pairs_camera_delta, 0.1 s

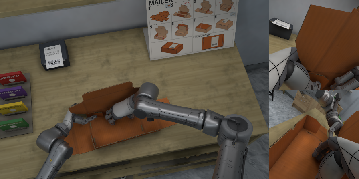R -54 134 1342, -1 39 92, -98 18 -8, 66, tips 12 10 134, 25 92 135, 6 92 135, -11 94 131. L -177 100 1329, 86 0 51, 24 89 -39, 3, tips 16 -33 132, 25 -53 133, 7 -52 134, -11 -58 131. Base. Camera 1298, 0 -41 -91

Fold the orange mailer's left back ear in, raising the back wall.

R: position x=+2 y=+5 z=+9 rotation rx=-0.2 ry=+0.2 rz=-0.2 grip=+2 thumb thumb_x=+0 thumb_y=+0 thumb_z=+1 index index_x=+0 index_y=+0 index_z=+0 middle middle_x=+0 middle_y=+1 middle_z=+1 ring ring_x=+0 ring_y=+0 ring_z=+0 | L: position x=+1 y=+0 z=+2 rotation rx=-0.1 ry=+0.0 rz=+0.0 grip=-3 thumb thumb_x=-4 thumb_y=-21 thumb_z=-7 index index_x=-3 index_y=+12 index_z=-6 middle middle_x=-2 middle_y=+9 middle_z=-5 ring ring_x=+0 ring_y=+3 ring_z=-1 | base forward=+0 left=+0 turn_left=+0.0
